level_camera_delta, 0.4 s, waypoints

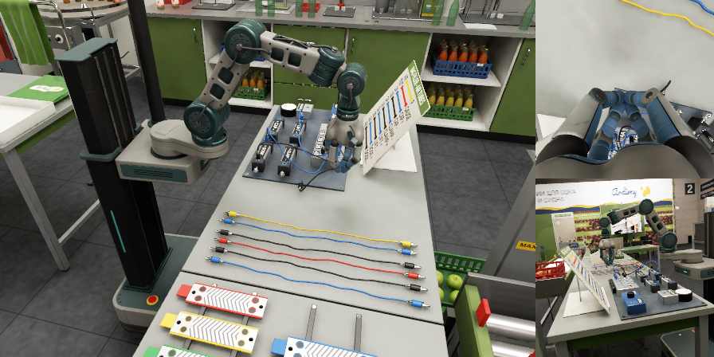R 210 614 913, 0 100 0, -73 0 69, 4, tips 0 -12 159, 11 0 159, 0 12 159, -10 0 160. Base. Camera 1584, 0 59 81, 100 1 0

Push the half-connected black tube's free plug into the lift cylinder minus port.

R513545502500503499496t500515492i482500490m500481489r520500488 B500500500
